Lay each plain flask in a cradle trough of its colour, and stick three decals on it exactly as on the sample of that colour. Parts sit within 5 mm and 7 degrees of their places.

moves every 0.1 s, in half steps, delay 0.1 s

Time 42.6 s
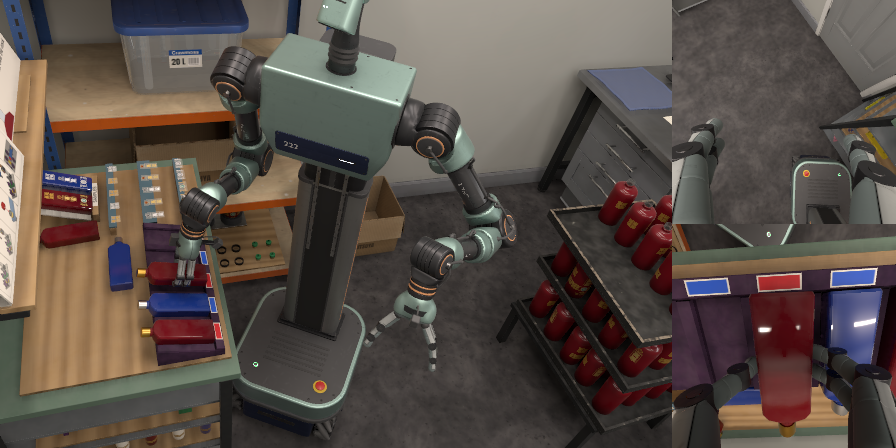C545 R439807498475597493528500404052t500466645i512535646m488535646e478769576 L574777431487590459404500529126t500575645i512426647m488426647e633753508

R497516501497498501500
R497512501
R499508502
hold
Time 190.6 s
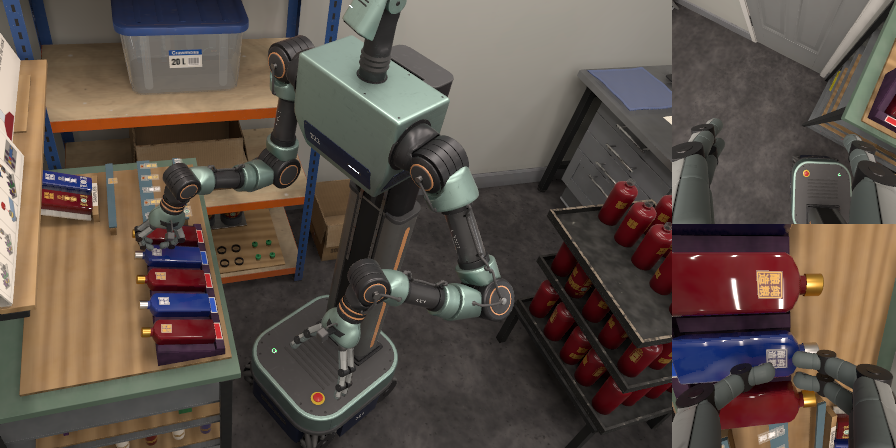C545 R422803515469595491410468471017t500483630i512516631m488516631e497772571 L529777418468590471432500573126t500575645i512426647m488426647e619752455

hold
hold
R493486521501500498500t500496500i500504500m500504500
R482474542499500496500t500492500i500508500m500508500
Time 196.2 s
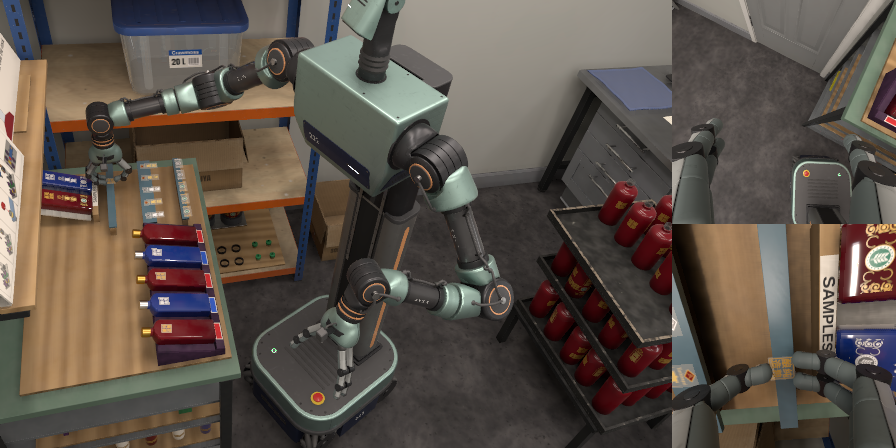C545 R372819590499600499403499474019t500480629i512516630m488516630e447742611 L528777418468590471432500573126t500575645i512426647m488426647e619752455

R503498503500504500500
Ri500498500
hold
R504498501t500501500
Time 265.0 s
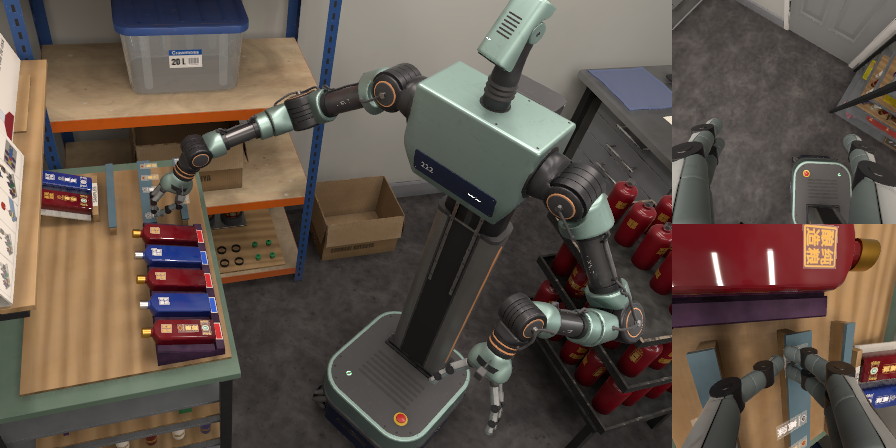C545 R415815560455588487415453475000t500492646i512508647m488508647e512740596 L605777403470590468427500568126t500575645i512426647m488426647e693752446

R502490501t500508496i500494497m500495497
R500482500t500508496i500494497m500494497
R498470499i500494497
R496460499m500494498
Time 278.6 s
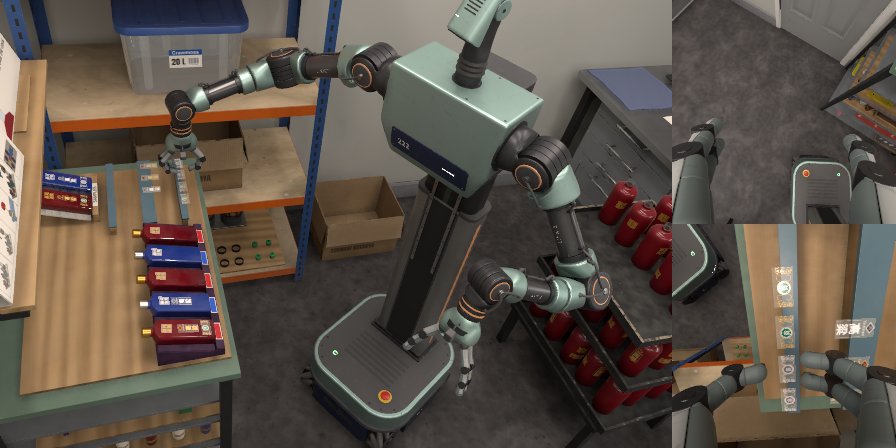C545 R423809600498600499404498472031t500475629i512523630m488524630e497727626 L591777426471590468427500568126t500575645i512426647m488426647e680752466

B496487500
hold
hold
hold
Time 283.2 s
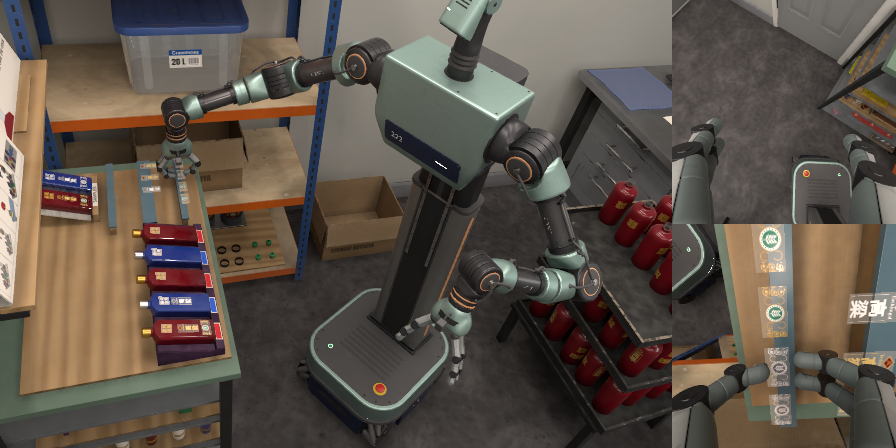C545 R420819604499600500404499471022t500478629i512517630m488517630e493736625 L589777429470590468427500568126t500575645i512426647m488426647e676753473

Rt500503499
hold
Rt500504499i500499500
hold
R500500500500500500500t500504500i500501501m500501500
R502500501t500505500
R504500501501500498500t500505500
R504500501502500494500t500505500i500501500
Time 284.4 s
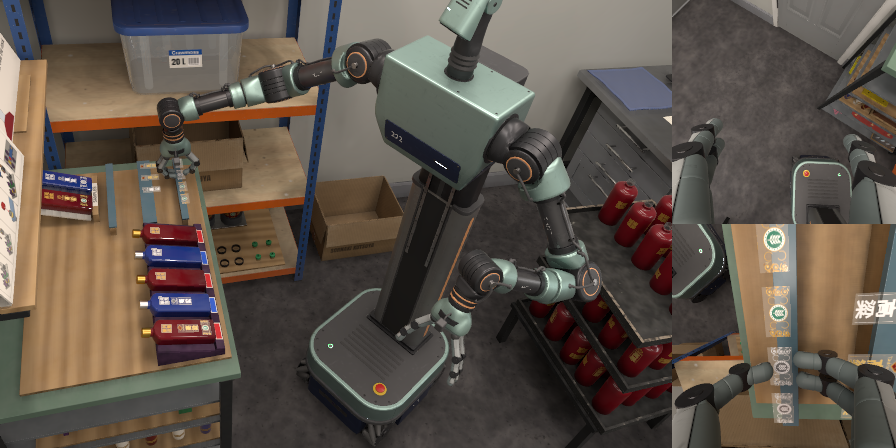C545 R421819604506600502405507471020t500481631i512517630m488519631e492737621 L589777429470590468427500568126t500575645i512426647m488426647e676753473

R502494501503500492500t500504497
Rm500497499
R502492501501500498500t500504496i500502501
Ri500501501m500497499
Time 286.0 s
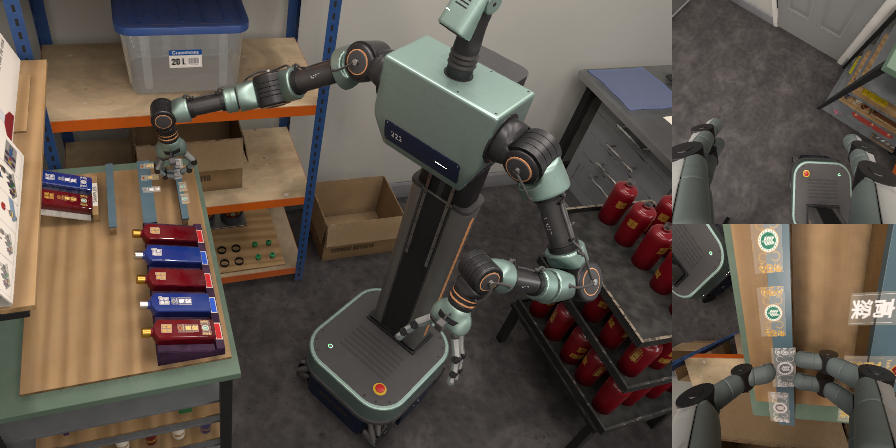C545 R420819604512599504405512471016t500483629i512518631m488516630e488738613 L589777429470590468427500568126t500575645i512426647m488426647e676752473

R502494501
R502492501499500502500
R504488501499500504500
R503484503499500504500
R504478501499500504500
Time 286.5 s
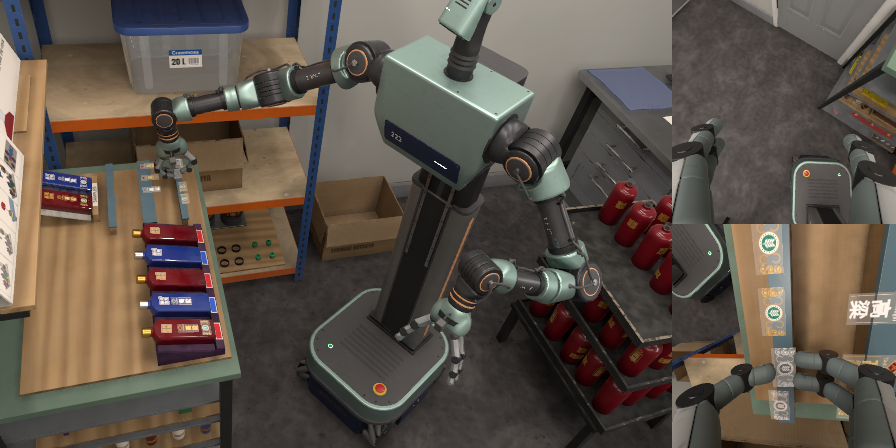C545 R420817604510599503405511471016t500483629i512518631m488516630e489737616 L589777429471590468427500568126t500575645i512426647m488426647e676752473

R504480499499500504500
hold
hold
hold
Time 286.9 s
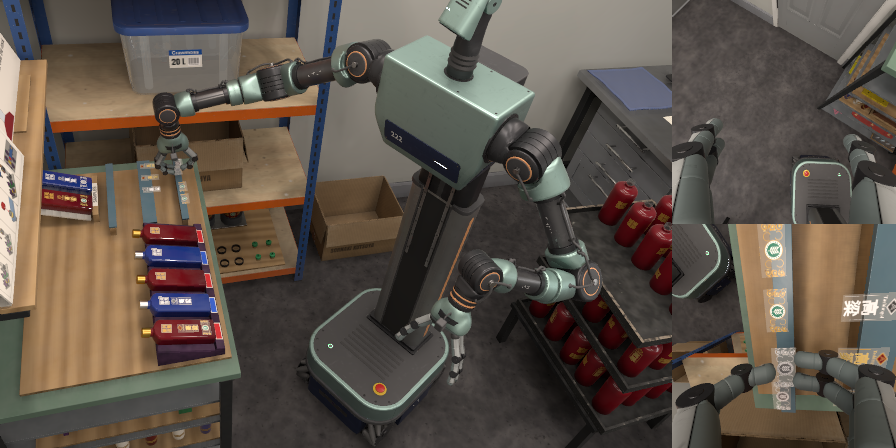C545 R420814604508600503405509471016t500483629i512518631m488516630e490736620 L589777429470590468427500568126t500575645i512426647m488426647e676752473

R509484480499500502500
R517470455499500504500
R526462428498500506500
R533464408498500506500
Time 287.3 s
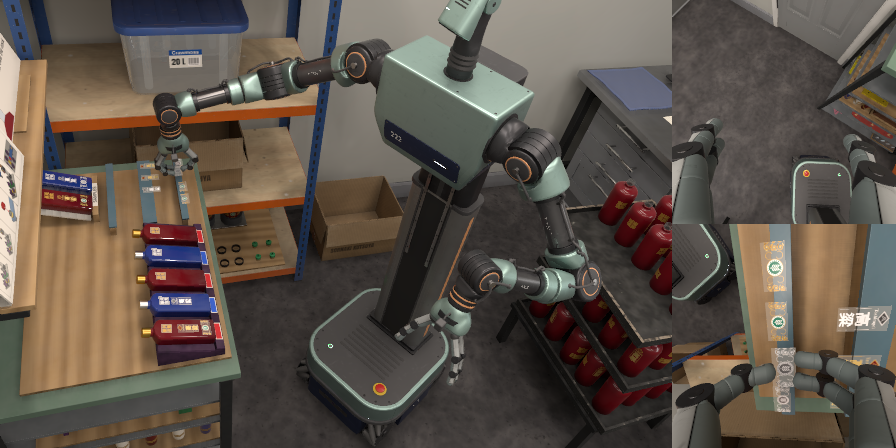C545 R421812600507600502405507471016t500483629i512518631m488516630e491736622 L589777429471590468427500568126t500575645i512426647m488426647e676752473

R537470396498500506500
R540476387497500508500
R538482384497500509500
R538486386496498511500
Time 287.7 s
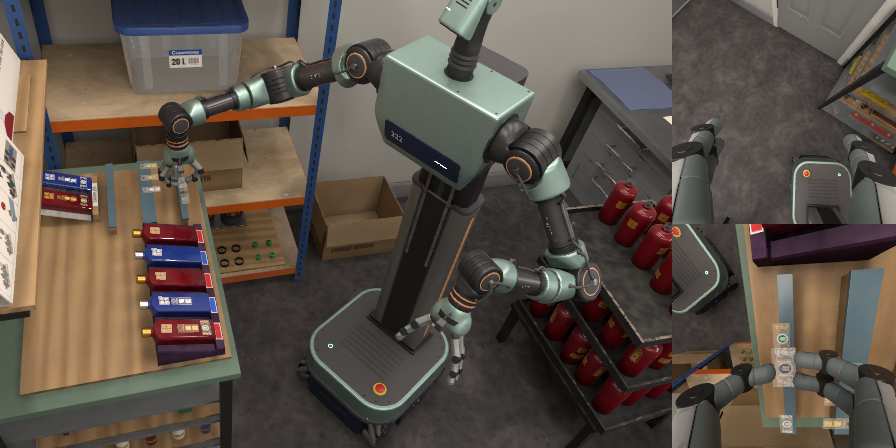C545 R428806578502600501404502471016t500483629i512518631m488516630e494740621 L589777429471590468427500568126t500575645i512426647m488426647e676753473

R538488386496498511500
R540490387496500511500
R538490386494500511500
R538492384494500511500
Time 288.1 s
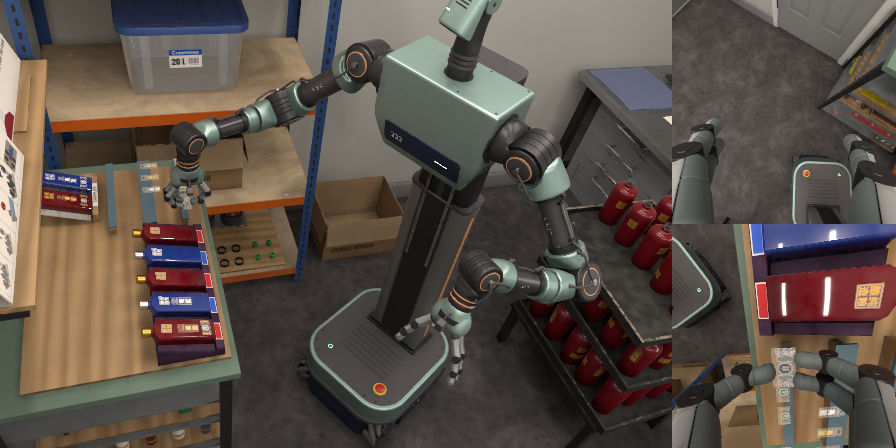C545 R436803554494600499405494470016t500483629i512518631m488516630e499751608 L589777429471590468427500568126t500575645i512426647m488426647e676752473

R538496386496500511500m500501501
R538498386498498512500
R538498386498498512500
R536500385496500511500t500501500i500499499m500499499
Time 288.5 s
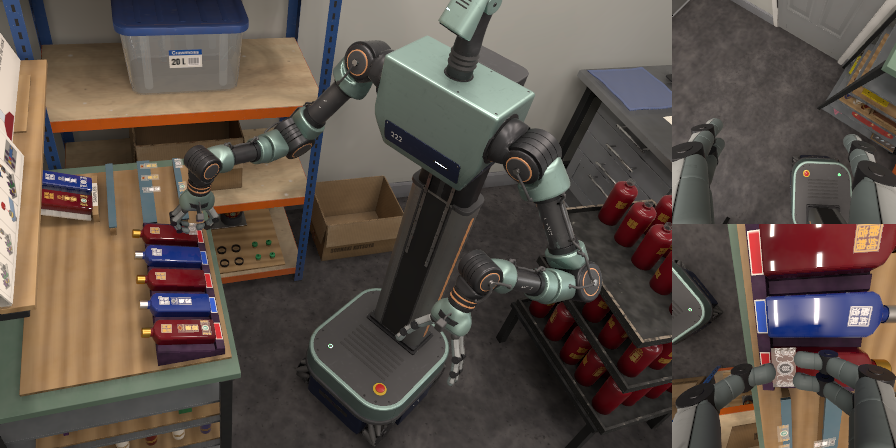C545 R444803529486599496406485470016t500483629i512518631m488516630e507761587 L589777429471590468427500568126t500575645i512426647m488426647e676752473

R535502389496500511500m500499499
R535506387497500509500
R532508391497500509500
R531512394497498509500
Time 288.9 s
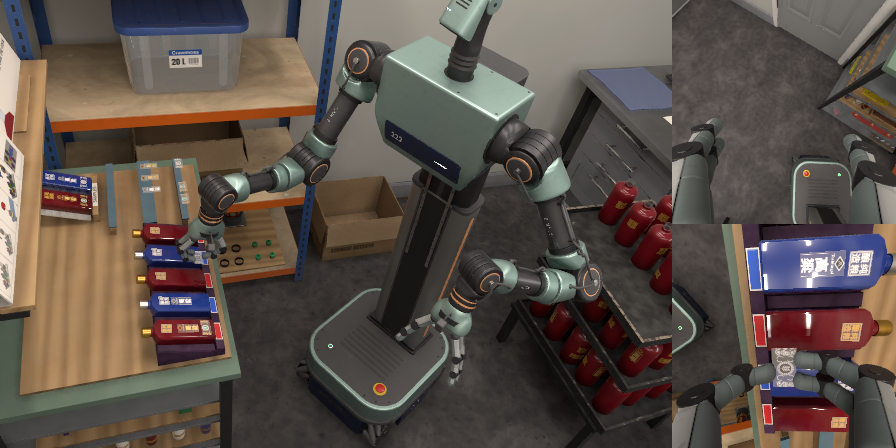C545 R452803505478597494407477471016t500484629i512517630m488516630e518763565 L589777429470590468427500568126t500575645i512426647m488426647e676752473

R525520413
R515524435499500504500
R506526458499500504500
R501526473
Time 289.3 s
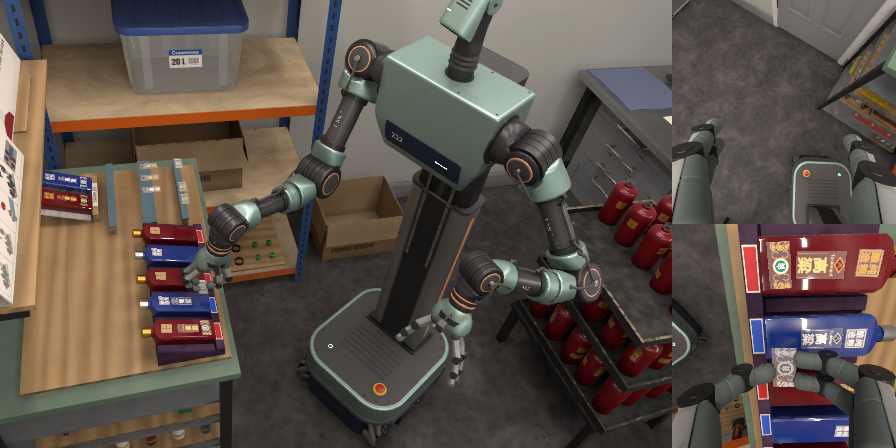C545 R457807486474596493408473470016t500484629i512517630m488516630e524759550 L589777429470590468427500568126t500575645i512426647m488426647e676752473

R498524487497500501500
R497522497
R495516503
R497510503
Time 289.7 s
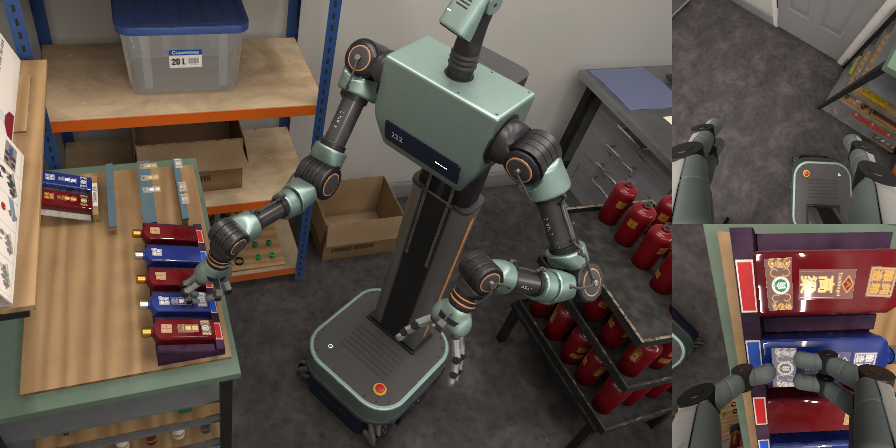C545 R457813481473596492409471470016t500484629i512517630m488516630e524757547 L589777429470590468427500568126t500575645i512426647m488426647e676752473

hold
R499500502
hold
hold
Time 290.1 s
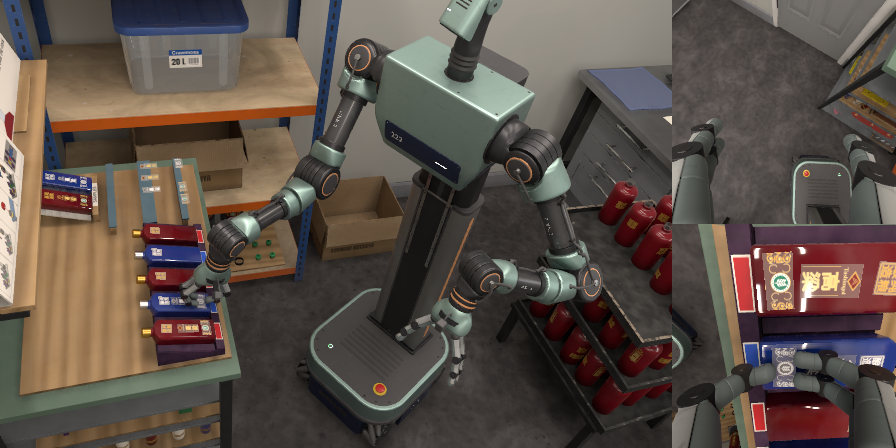C545 R456815481473596492409471470016t500484629i512517630m488516630e523757548 L589777429470590468427500568126t500575645i512426647m488426647e676752473

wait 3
R499498504
hold
hold
R501498503
hold
hold
R503500503500498500500
R503500505
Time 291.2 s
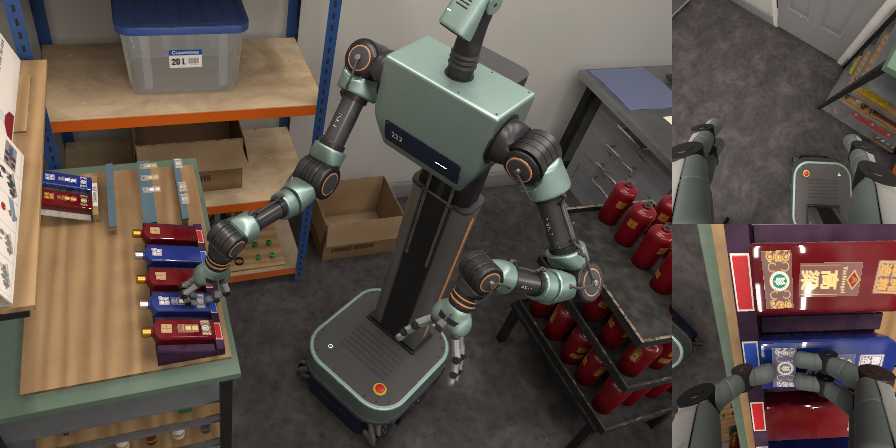C545 R456815482473596492409471470016t500484629i512517630m488516630e523757548 L589777429470590468427500568126t500575645i512426647m488426647e676752473

R503500505500498500500
hold
R501498503
hold
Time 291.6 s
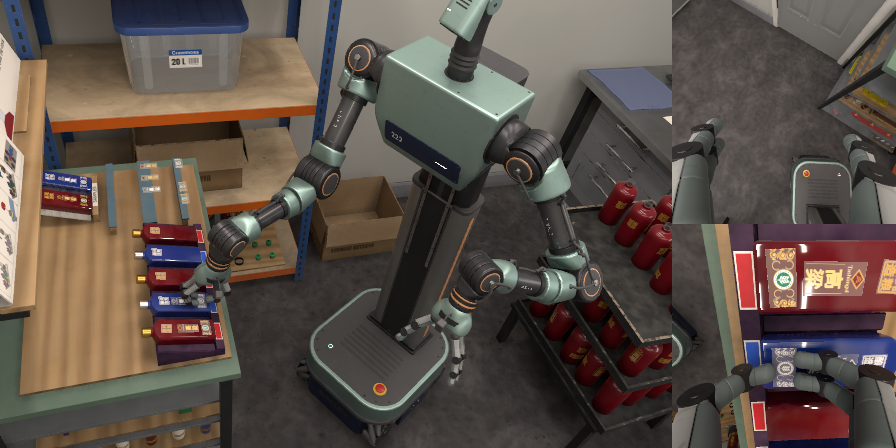C545 R456815482473596492409471469016t500484629i512517630m488516630e523757548 L589777429470590468427500568126t500575645i512426647m488426647e676752473

hold
R499498502
R497498501t500498500i500502500m500502500
R496496501
R496496501499500502500t500498500
R499496502497500508500
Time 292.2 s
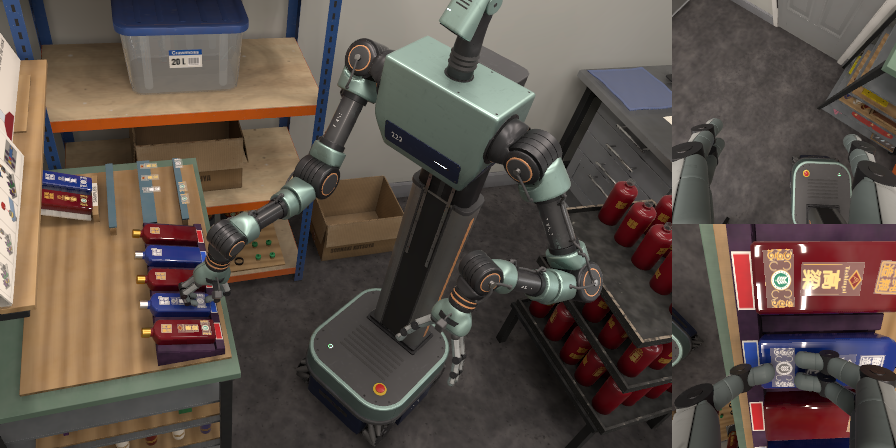C545 R456815482473596492409471469019t500482629i512518630m488517630e523757548 L589777429470590468427500568126t500575645i512426647m488426647e676752473

R503496503496500513500t500499500m500501500
R503494503493500521500
R503494503493500521500
hold
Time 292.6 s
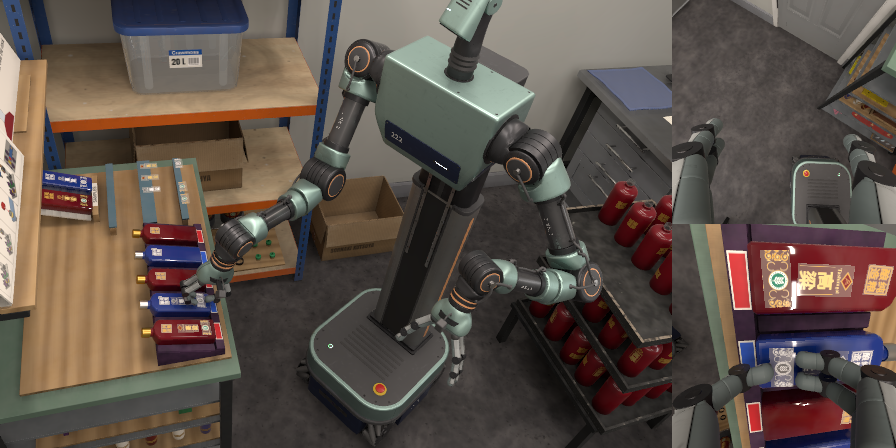C545 R455814482464593489412463470020t500481629i512519630m488518630e527760550 L589777429470590468427500568126t500575645i512426647m488426647e676752473

hold
hold
hold
hold
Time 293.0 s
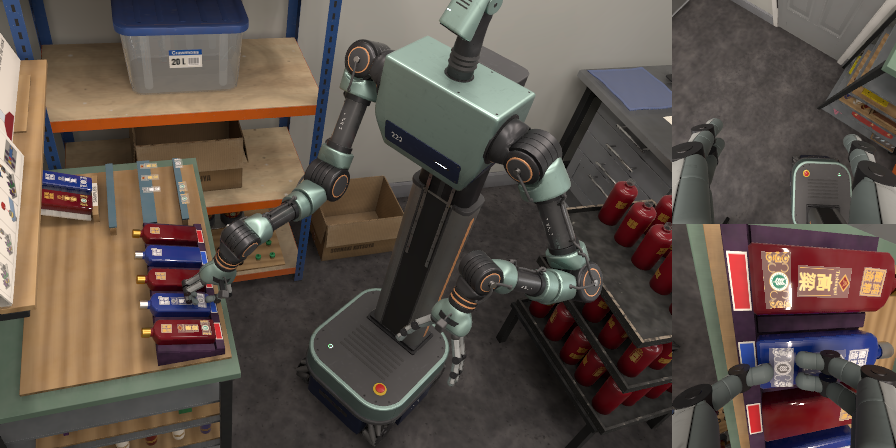C545 R456814482460591487414458471020t500481629i512519630m488518630e530761551 L589777429470590468427500568126t500575645i512426647m488426647e676752473

hold
R501494503502500494500t500498500i500501500m500502500
R503492503504500489500
R505488504504500489500t500498500m500501500
R509490505503500491500t500498500
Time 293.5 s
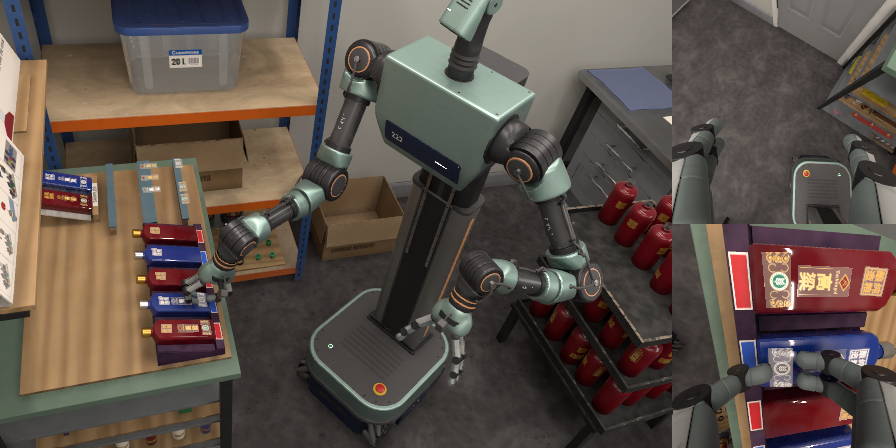C545 R456813482463592489413461470023t500480629i512520630m488520630e528760550 L589777429470590468427500568126t500575645i512426647m488426647e676752473

hold
R503496503
hold
R501498503t500501500
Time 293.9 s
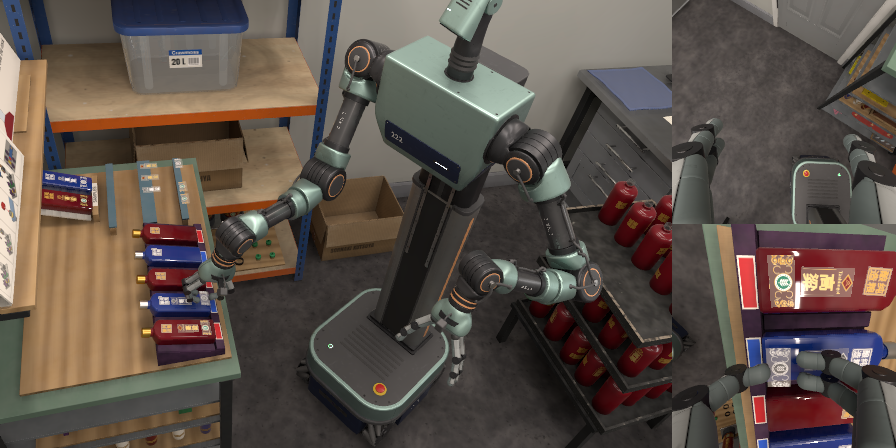C545 R457812482467594490411465470025t500478629i512520630m488520630e528760549 L589777429470590468427500568126t500575645i512426647m488426647e676752473

Rt500500506
Rt500510507
hold
hold
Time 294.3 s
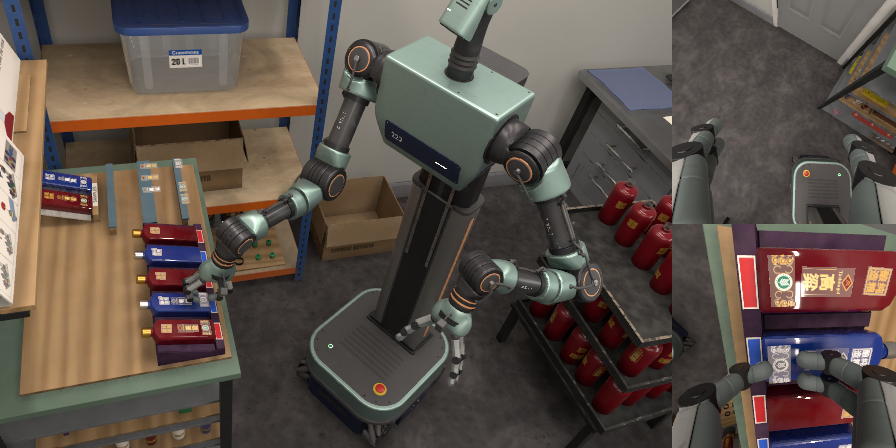C545 R457812482467594490411466470020t500483635i512520630m488520630e528760549 L589777429470590468427500568126t500575645i512426647m488426647e676752473

hold
hold
hold
hold
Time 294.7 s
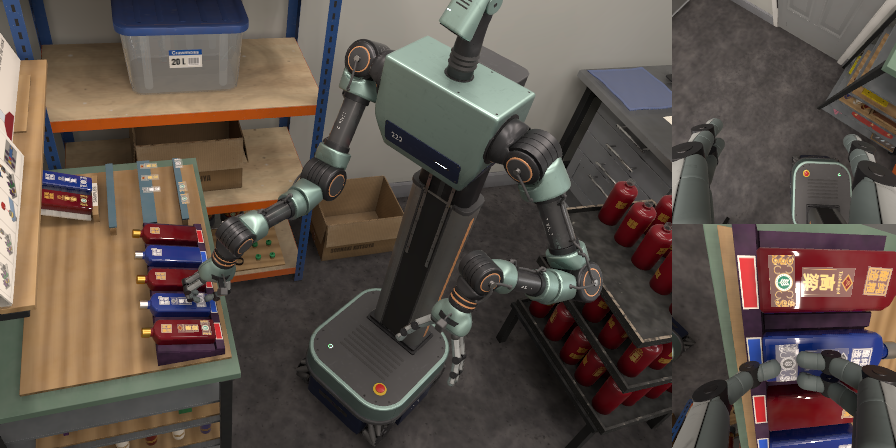C545 R457812482467594490411466470015t500488636i512520630m488520630e528760549 L589777429470590468427500568126t500575645i512426647m488426647e676752473

hold
hold
R499500502
R499502502499500497500
R499504502
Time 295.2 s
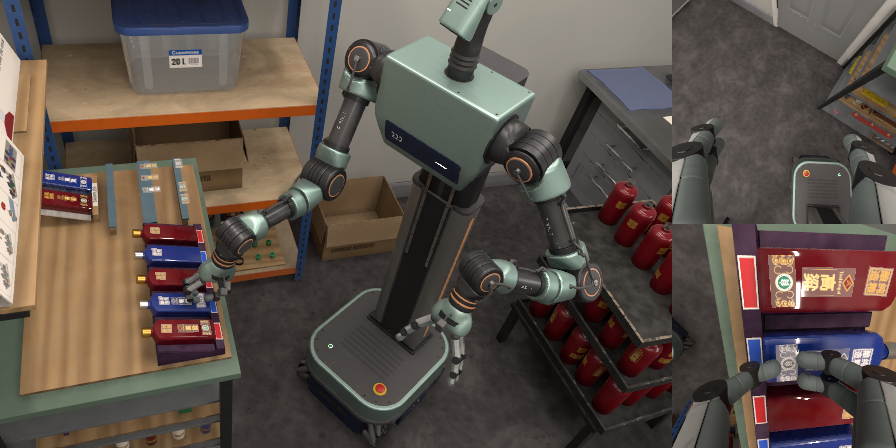C545 R457812482467594490411466470014t500488636i512520630m488520630e528760549 L589777429470590468427500568126t500575645i512426647m488426647e676752473

R501504503
hold
hold
hold
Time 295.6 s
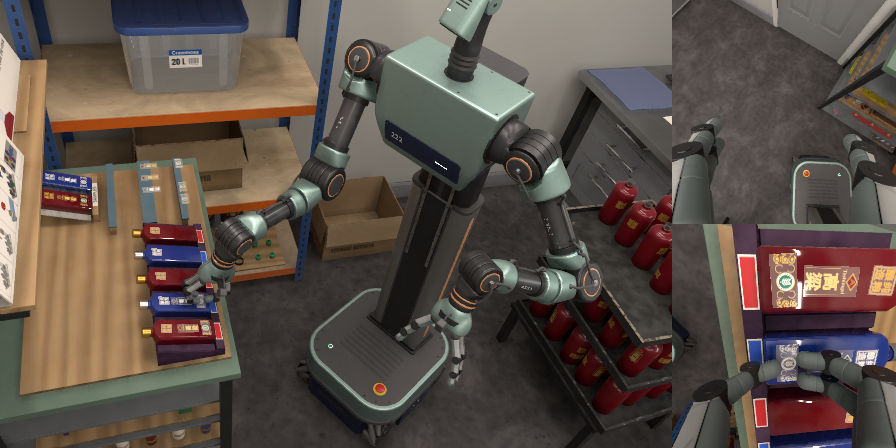C545 R457813482468594490411466470014t500489636i512520630m488520630e527760550 L589777429470590468427500568126t500575645i512426647m488426647e676752473

Ri500491503m500491503
R501498503
Ri500491503m500491503
Ri500491502m500491502
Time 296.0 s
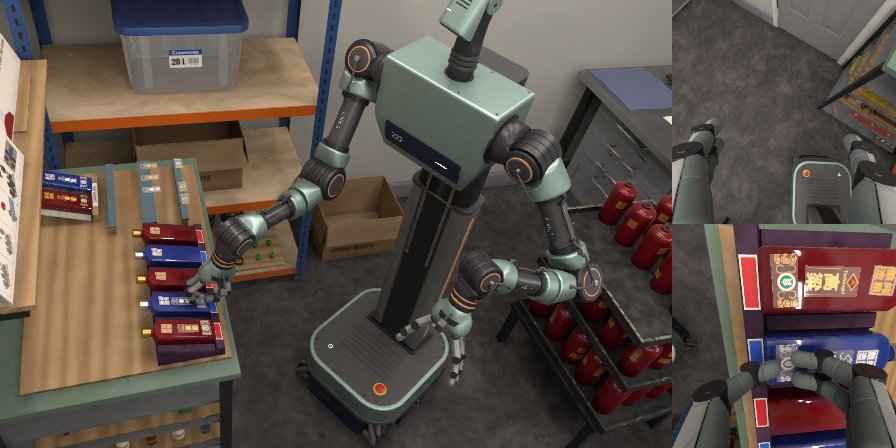C545 R457813482468594490411466470008t500489636i512513633m488513633e527760550 L589777429470590468427500568126t500575645i512426647m488426647e676752473

Ri500491502m500491502
Ri500492502m500492502
Ri500497503m500497503
Ri500500504m500500504
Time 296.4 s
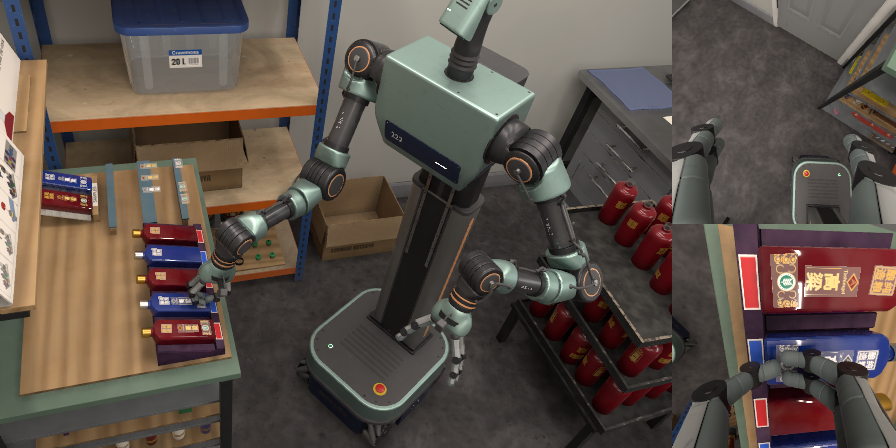C545 R457813482468594490411466470000t500488636i512504636m488504636e527760550 L589777429470590468427500568126t500575645i512426647m488426647e676752473

Ri500503505m500503505
Ri500503505m500503505
Ri500505505m500505505
Ri500507506m500508506
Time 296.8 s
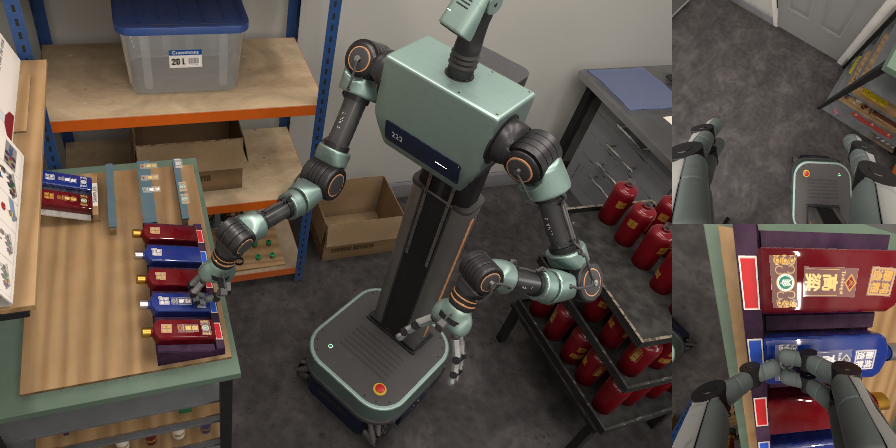C545 R457813482468594489411466470000t500488637i512503639m488503638e527760550 L589777429470590468427500568126t500575645i512426647m488426647e676752473

Ri500511507m500511507
R499504502502500494500i500515507m500514507
R499506504504500489500i500519507m500517507
R497508503504500489500
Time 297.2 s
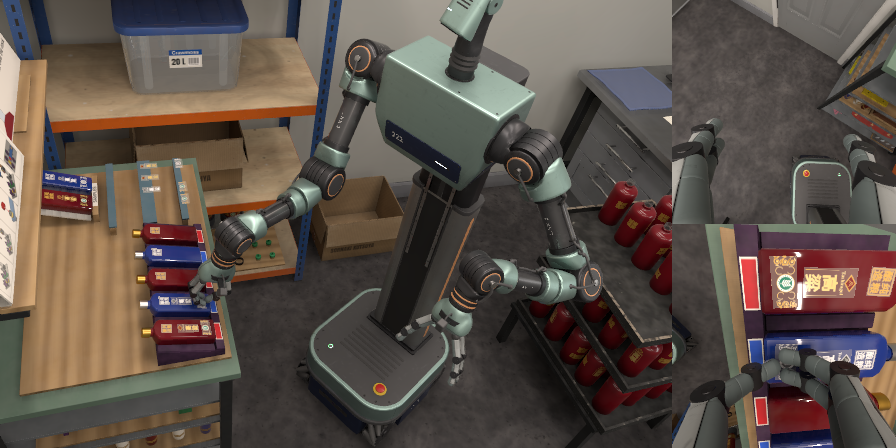C545 R458813482470595490410468470000t500488638i512503640m488503640e527759549 L589777429470590468427500568126t500575645i512426647m488426647e676752473

R495510503504500493500i500507505m500508505
hold
Ri500501504m500503504
R498514506m500504504
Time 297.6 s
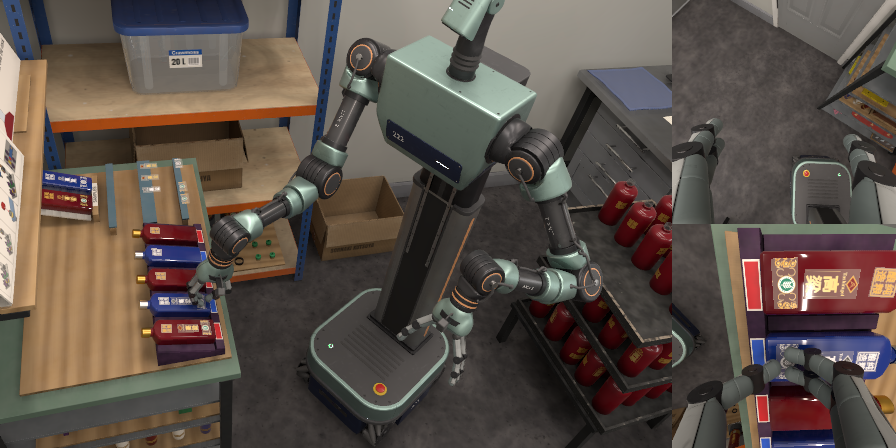C545 R458812482473596492409472469003t500488636i512508643m488508642e524757548 L589777429470590468427500568126t500575645i512426647m488426647e676753473

R504514508i500504505m500506505
R506514508i500508505m500510505
R506514508
R506508508502500494500
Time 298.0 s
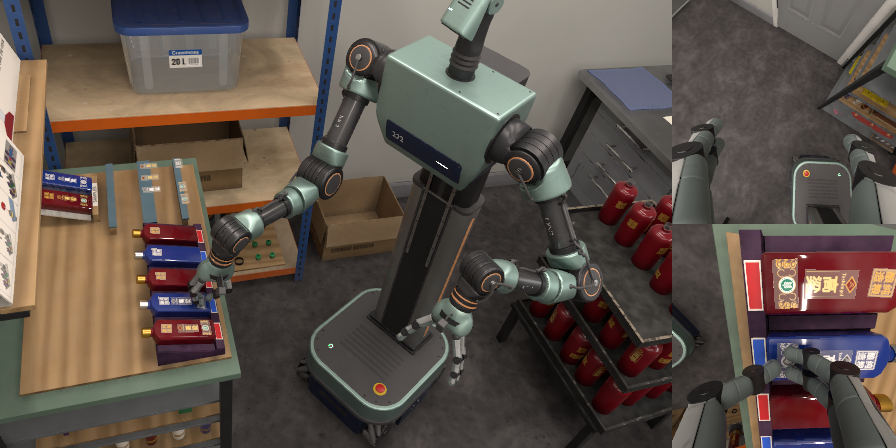C545 R458812482473596491409472469003t500488636i512509645m488509645e524758548 L589777429470590468427500568126t500575645i512426647m488426647e676753473

R502498507504500489500
R495486503506500483500i500502501m500503501
R487476500506500481500i500502500
R491476501504500487500
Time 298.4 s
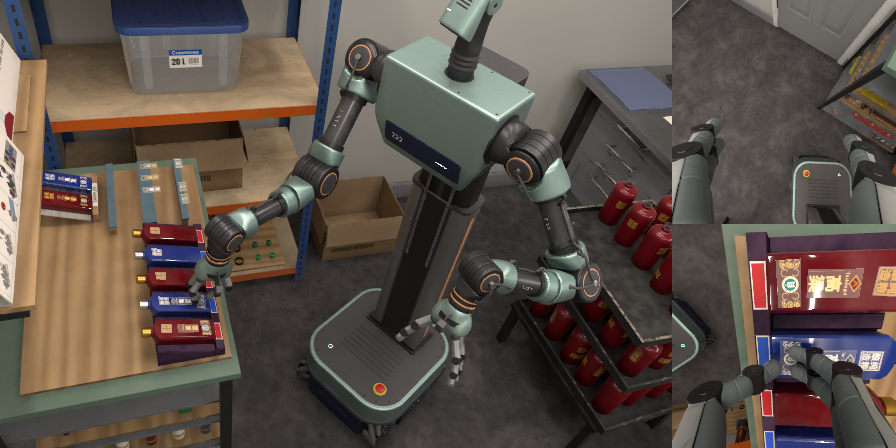C545 R458810482481598494407480468008t500488636i512513647m488514647e522756547 L589777429470590468427500568126t500575645i512426647m488426647e676753473

Ri500500499m500499500
hold
Ri500499500
R502500501
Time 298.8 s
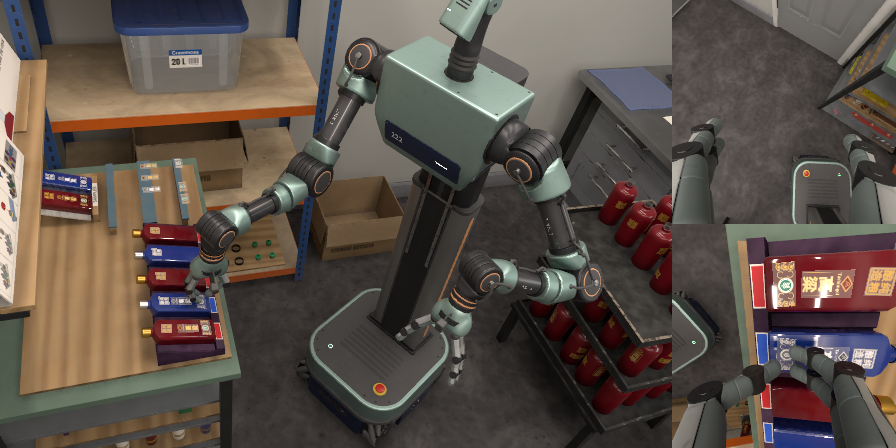C545 R458808482485599496406485468008t500488636i512513646m488513647e518754546 L589777429470590468427500568126t500575645i512426647m488426647e676752473

R509506499501504496500
R516510497501506492500
R516512497500506494500
R511514499499504496500
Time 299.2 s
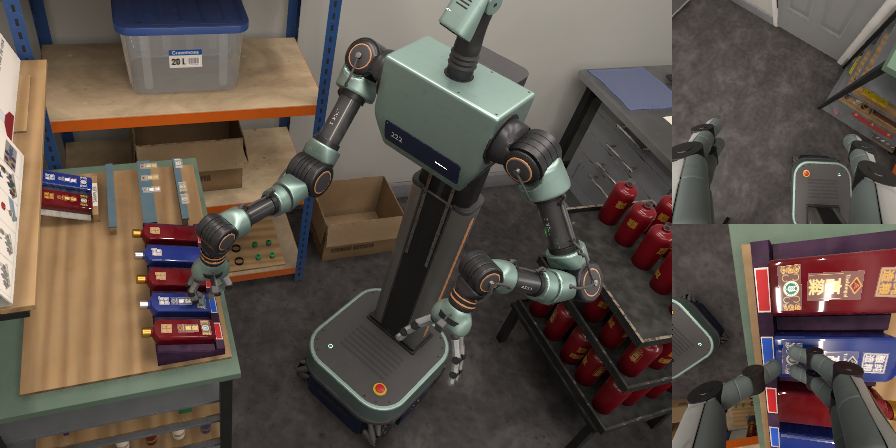C545 R460810482489599497405488471008t500488636i512513647m488513647e518753545 L589777429470590468427500568126t500575645i512426647m488426647e676752473

R504514499
R498510499
R497510501m500501500
R499508502i500502501m500502501
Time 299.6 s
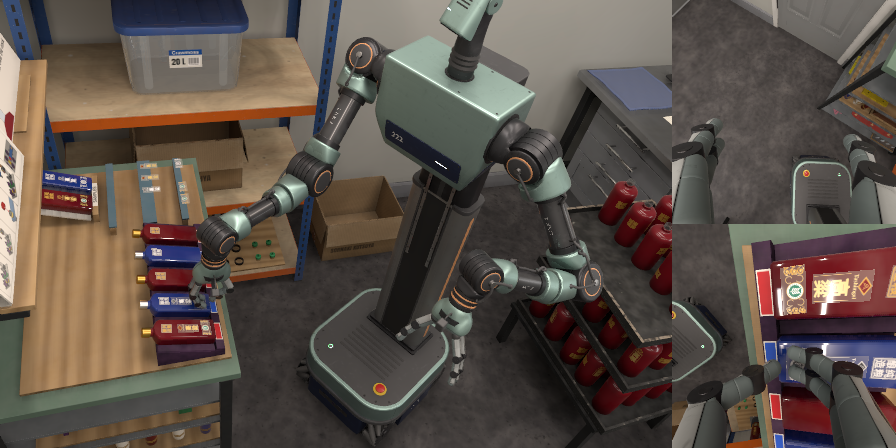C545 R460811481490599497405489472006t500488636i512511646m488511646e518752544 L589777429470590468427500568126t500575645i512426647m488426647e676752473

R503498503i500504502m500504502
R507488504i500506502m500506502
R507480504i500507502m500507502
R507472504i500502500m500502500
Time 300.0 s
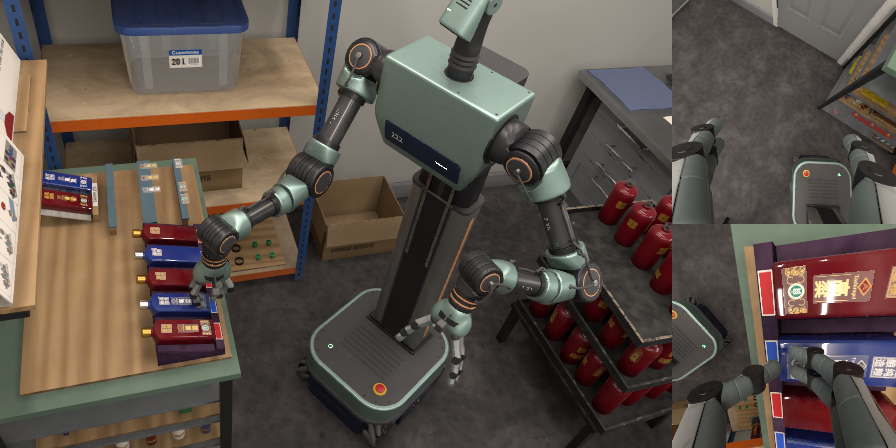C545 R461810481490599497405489472010t500488636i512515647m488515647e518753544 L589777429470590468427500568126t500575645i512426647m488426647e676752473

R509472505i500498499m500498499
R507476504i500496499m500496499
R503486503
hold
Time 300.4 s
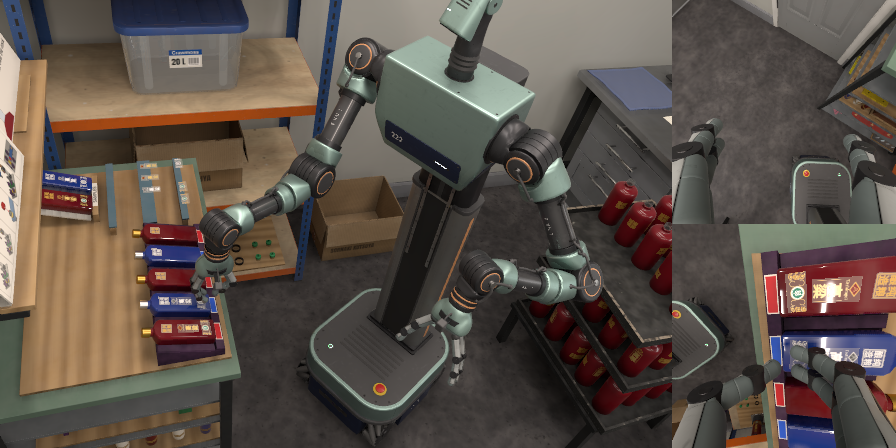C545 R462805482490599496405489472009t500488636i512514647m488514647e519754545 L589777429470590468427500568126t500575645i512426647m488426647e676752473

hold
hold
R498484525t500485503i500515499m500515499
R491472552t500482499i500519484m500519484
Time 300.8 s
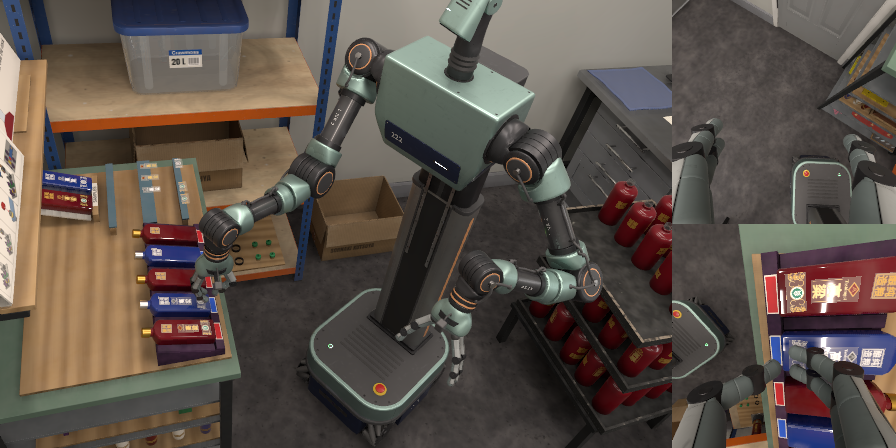C545 R462805482490599497405490472009t500488636i512514647m488514647e519754545 L589777429470590468427500568126t500575645i512426647m488426647e676752473

R481472584501500498500t500484493
R471480606i500508487m500508487
R463490616501500496500t500497495i500497496m500497496
R460498620t500500498i500494499m500494499
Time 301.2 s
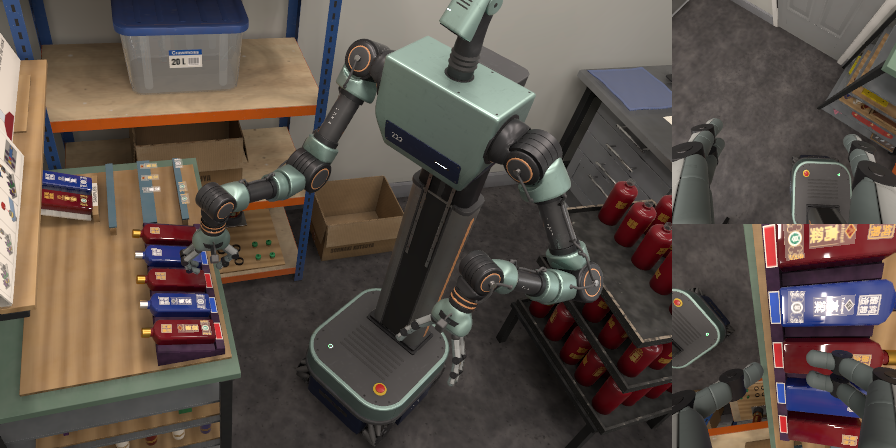C545 R457800500491600497405490472042t500471631i512530631m488530631e517759556 L589777429470590468427500568126t500575645i512426647m488426647e676752473

R458502621501500496500t500501499
R460506621t500501501i500499499m500499499
R461508618501500496500t500503499i500496499m500496499
R459510617t500503500i500499500m500499500
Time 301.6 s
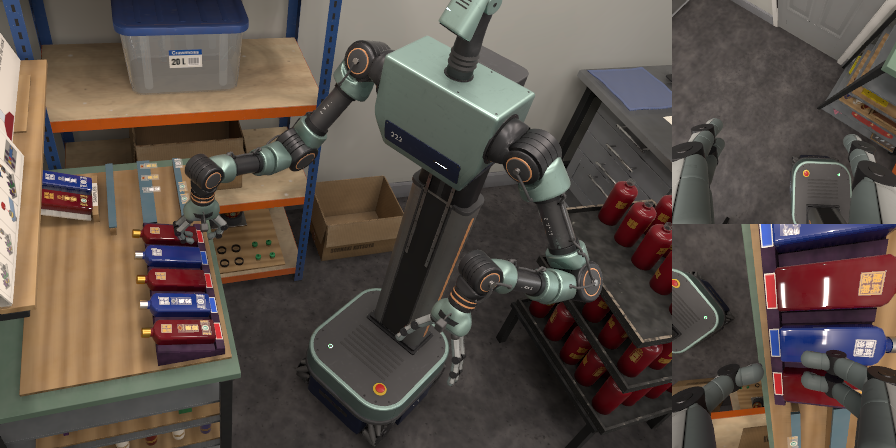C545 R448801526493600498404493472035t500472630i512524630m488524630e508761579 L589777429470590468427500568126t500575645i512426647m488426647e676752473

R458514619501500496500t500503499i500498500m500498500
R459518617t500506498i500496499m500496499
R459520617501500498500t500501500i500501500m500501500
R460522615501500498500
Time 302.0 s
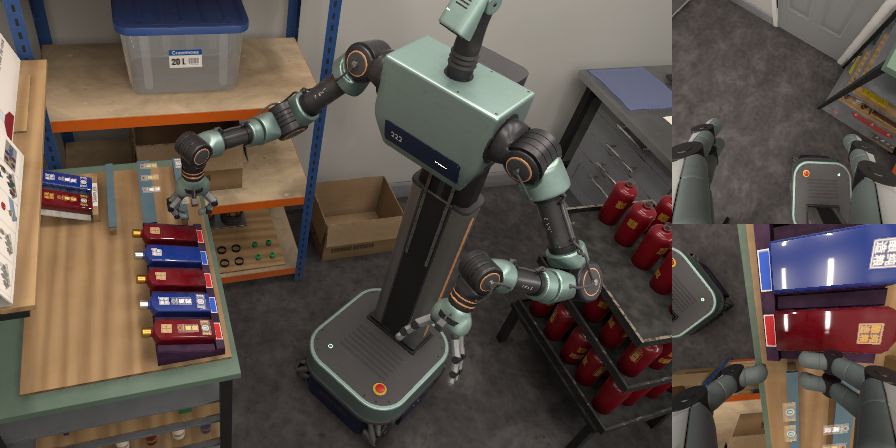C545 R440804547495600498404495471029t500476629i512522630m488522630e501754603 L589777429470590468427500568126t500575645i512426647m488426647e676752473

R461530611501500496500
R464536602
R471538581
R481536557
